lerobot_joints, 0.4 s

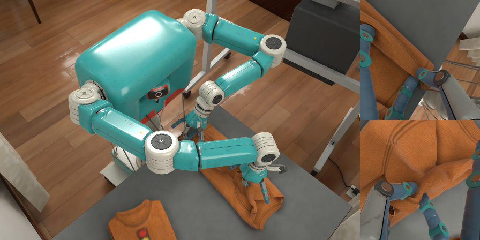R joints 101 21 -81 51 -83 92 -32, 575 -60 857, -1 -8 -100, -14 -99 8, 0, tips 0 -14 121, 85 0 117, 0 -1 123, -75 0 122. L joints 89 36 -80 126 -100 52 9, 291 -44 822, -9 -52 -85, -15 -83 53, 0, tips 0 1 123, 75 0 122, 0 -12 122, -76 0 122. Torso joints 311. Base. Camera 703 -545 1841, -39 44 -81, 75 66 0
{"right_j1.pos": 100.7, "right_j2.pos": 20.5, "right_j3.pos": -80.9, "right_j4.pos": 51.2, "right_j5.pos": -82.8, "right_j6.pos": 91.8, "right_j7.pos": -31.6, "right_grip.pos": 0, "right_thumb_x.pos": 0.0, "right_thumb_y.pos": -14.0, "right_thumb_z.pos": 121.4, "right_index_x.pos": 85.1, "right_index_y.pos": 0.0, "right_index_z.pos": 117.5, "right_middle_x.pos": 0.0, "right_middle_y.pos": -0.6, "right_middle_z.pos": 122.5, "right_ring_x.pos": -75.5, "right_ring_y.pos": 0.0, "right_ring_z.pos": 121.6, "left_j1.pos": 89.1, "left_j2.pos": 36.4, "left_j3.pos": -80.1, "left_j4.pos": 125.5, "left_j5.pos": -100.3, "left_j6.pos": 51.7, "left_j7.pos": 9.3, "left_grip.pos": 0, "left_thumb_x.pos": 0.0, "left_thumb_y.pos": 1.4, "left_thumb_z.pos": 122.5, "left_index_x.pos": 75.1, "left_index_y.pos": 0.0, "left_index_z.pos": 121.8, "left_middle_x.pos": 0.0, "left_middle_y.pos": -11.6, "left_middle_z.pos": 122.2, "left_ring_x.pos": -75.9, "left_ring_y.pos": 0.0, "left_ring_z.pos": 121.8, "t1.pos": 311.2, "forward.pos": 0.0, "left.pos": 0.0, "turn_left.pos": 0.0}

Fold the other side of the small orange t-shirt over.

{"right_j1.pos": 100.2, "right_j2.pos": 14.7, "right_j3.pos": -81.9, "right_j4.pos": 43.7, "right_j5.pos": -83.6, "right_j6.pos": 91.0, "right_j7.pos": -32.5, "right_grip.pos": 0, "right_thumb_x.pos": 0.0, "right_thumb_y.pos": -1.2, "right_thumb_z.pos": 114.7, "right_index_x.pos": 85.6, "right_index_y.pos": 0.0, "right_index_z.pos": 117.4, "right_middle_x.pos": 0.0, "right_middle_y.pos": -21.4, "right_middle_z.pos": 106.5, "right_ring_x.pos": -76.3, "right_ring_y.pos": 0.0, "right_ring_z.pos": 121.9, "left_j1.pos": 85.6, "left_j2.pos": 39.2, "left_j3.pos": -80.4, "left_j4.pos": 127.1, "left_j5.pos": -102.8, "left_j6.pos": 48.5, "left_j7.pos": 7.5, "left_grip.pos": 0, "left_thumb_x.pos": 0.0, "left_thumb_y.pos": -13.0, "left_thumb_z.pos": 112.6, "left_index_x.pos": 75.1, "left_index_y.pos": 0.0, "left_index_z.pos": 121.8, "left_middle_x.pos": 0.0, "left_middle_y.pos": 9.7, "left_middle_z.pos": 108.9, "left_ring_x.pos": -75.6, "left_ring_y.pos": 0.0, "left_ring_z.pos": 122.0, "t1.pos": 311.3, "forward.pos": 0.0, "left.pos": 0.0, "turn_left.pos": 0.0}
